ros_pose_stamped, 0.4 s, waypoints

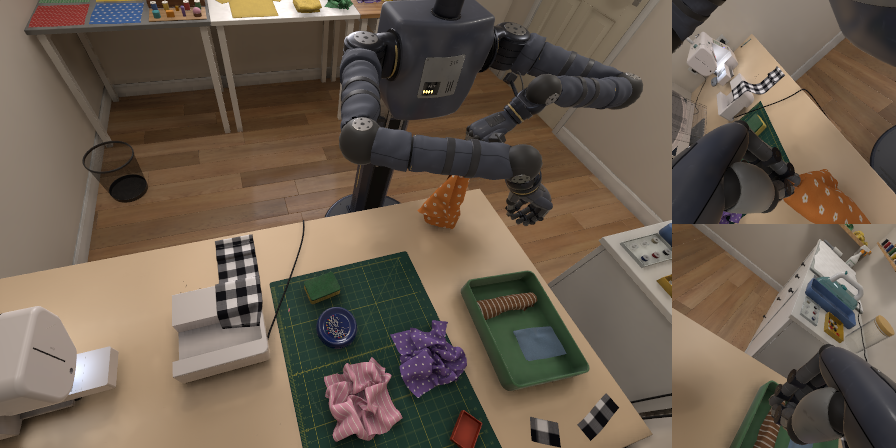R 529 37 1061, 0 0 -100, 7 100 0, 0, tips 16 43 123, 22 52 126, 4 47 123, -12 51 122, -28 53 109. L 308 43 1062, 0 1 -100, 7 100 1, 0, tips 12 -45 124, 23 -48 125, 4 -52 127, -12 -47 122, -27 -49 109. Base. Camera 874 -573 1677, -54 23 -81, 28 96 8
right_pose: {position: {x: 0.5287, y: 0.0373, z: 1.0615}, orientation: {x: -0.033, y: -0.999, z: -0.001, w: 0.001}}
right_gripper: {position: 0.0000}
right_thumb: {thumb_x: 0.0155, thumb_y: 0.0435, thumb_z: 0.1226}
right_index: {index_x: 0.0217, index_y: 0.0524, index_z: 0.1261}
right_middle: {middle_x: 0.0038, middle_y: 0.0469, middle_z: 0.1232}
right_ring: {ring_x: -0.0124, ring_y: 0.0507, ring_z: 0.1218}
right_little: {little_x: -0.0277, little_y: 0.0526, little_z: 0.1091}
left_pose: {position: {x: 0.3079, y: 0.0429, z: 1.0624}, orientation: {x: 0.035, y: 0.999, z: 0.004, w: 0.002}}
left_gripper: {position: 0.0000}
left_thumb: {thumb_x: 0.0123, thumb_y: -0.0450, thumb_z: 0.1239}
left_index: {index_x: 0.0226, index_y: -0.0480, index_z: 0.1249}
left_middle: {middle_x: 0.0039, middle_y: -0.0521, middle_z: 0.1269}
left_ring: {ring_x: -0.0123, ring_y: -0.0472, ring_z: 0.1221}
left_little: {little_x: -0.0275, little_y: -0.0490, little_z: 0.1093}
base: {forward: 0.0000, left: 0.0000, turn_left: 0.000}

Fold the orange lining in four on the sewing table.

right_thumb: {thumb_x: 0.0146, thumb_y: 0.0432, thumb_z: 0.1226}
right_index: {index_x: 0.0215, index_y: 0.0494, index_z: 0.1250}
right_middle: {middle_x: 0.0033, middle_y: 0.0499, middle_z: 0.1249}
right_ring: {ring_x: -0.0124, ring_y: 0.0504, ring_z: 0.1218}
right_little: {little_x: -0.0276, little_y: 0.0527, little_z: 0.1091}
left_thumb: {thumb_x: 0.0180, thumb_y: -0.0722, thumb_z: 0.1105}
left_index: {index_x: 0.0190, index_y: -0.0338, index_z: 0.1180}
left_middle: {middle_x: 0.0049, middle_y: -0.0419, middle_z: 0.1215}
left_ring: {ring_x: -0.0123, ring_y: -0.0471, ring_z: 0.1221}
left_little: {little_x: -0.0270, little_y: -0.0490, little_z: 0.1092}
base: {forward: -0.0001, left: 0.0000, turn_left: 0.001}
